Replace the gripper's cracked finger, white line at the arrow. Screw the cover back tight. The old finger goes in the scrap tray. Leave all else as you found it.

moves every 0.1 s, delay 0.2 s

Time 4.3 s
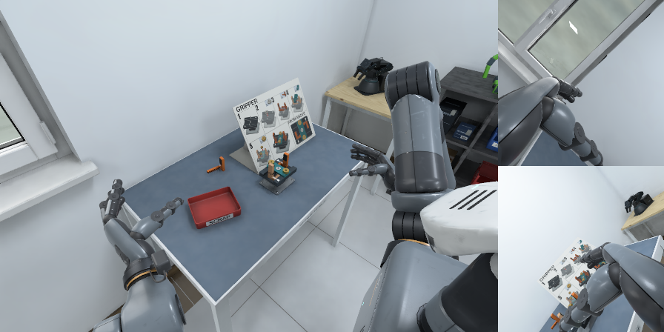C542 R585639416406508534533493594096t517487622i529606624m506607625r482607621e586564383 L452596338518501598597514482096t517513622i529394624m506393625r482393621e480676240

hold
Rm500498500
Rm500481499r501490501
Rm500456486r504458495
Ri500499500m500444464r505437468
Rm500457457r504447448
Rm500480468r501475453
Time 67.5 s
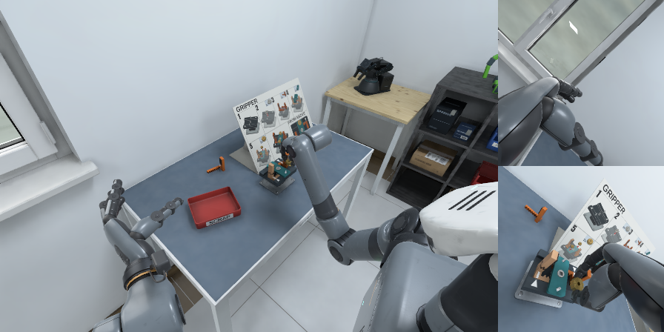C542 R537664446504599514452489587008t515529623i525562624m506545564r486543557e575685367 L452596338518501598597514482096t517513622i529394623m506393625r482393621e480675239

R538512521497502500500
R531523518498502500500
R519534511
R508540505499501500500
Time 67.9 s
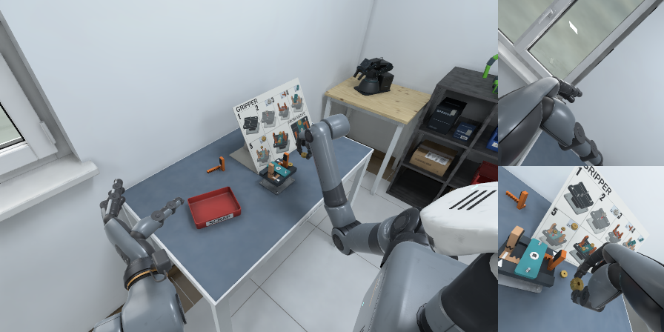C542 R553665455504600509455494589008t515529623i525562624m506545564r486543557e579682373 L453596338518501598597514482096t517513622i529394623m506393625r482393621e480675239

R503543501499501500500
R501542500
R500537500
R500529500
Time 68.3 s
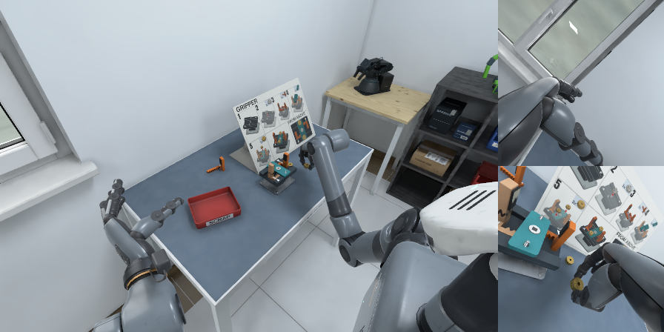C542 R557683457503600507456495590008t515529623i525562624m506545564r486543557e584687366 L452596338518501598597514482096t517513622i529394623m506393625r482393621e480675239

R500518499t505515496
R500508499
hold
hold
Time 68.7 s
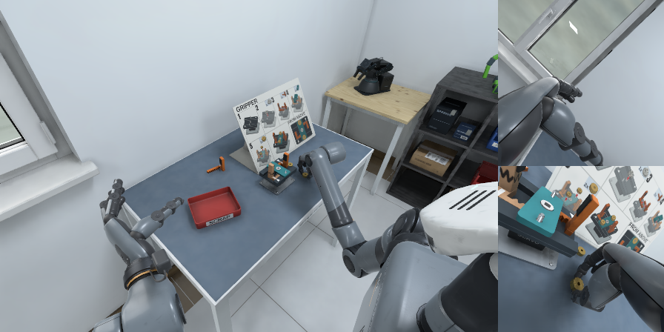C542 R557693457503600508456495590008t516529623i525562624m506545564r486543557e586690359 L452596338518501598597514482096t517513622i529394623m506393625r482393621e480675239

hold
R500500500
R500502500
R500504500
R500500500
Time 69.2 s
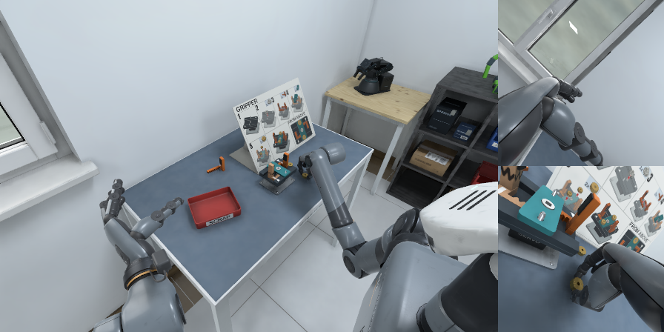C542 R557694457503600508456494590008t517529623i525562624m506545564r486543557e586691359 L452596338518501598597514482096t517513622i529394623m506393625r482393621e480675239

hold
hold
hold
hold
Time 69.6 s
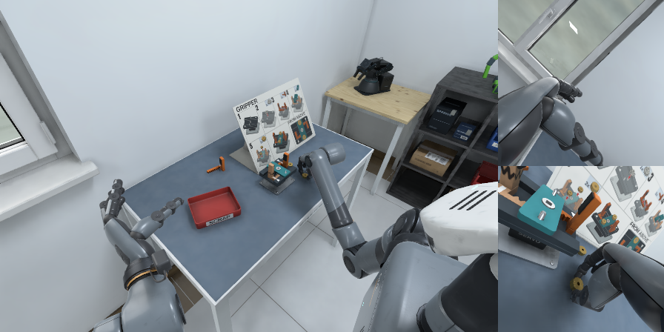C542 R557694457503600508456495590008t517529623i525562624m506545564r486543557e586691359 L452596338518501598597514482096t517513622i529394623m506393625r482393621e480675239

hold
Ri499487496
Rt502507498i500494498
Rt500499500i500500499
Ri500501500
Rt500498500i500501500
R500499500t500497500i500501500
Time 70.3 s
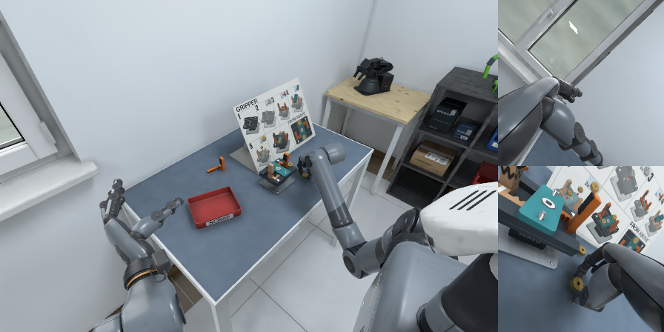C542 R557694457503600508456494590010t517528623i525564624m506545564r486543557e586691359 L452596338518501598597514482096t517513622i529394623m506393625r482393621e480675239

R500497500t500496500i500502500
R500493500t500493500i500506500m500499504r500499504
R500490499t500495500m500500506r500498506
R500491499m500500506r500497507
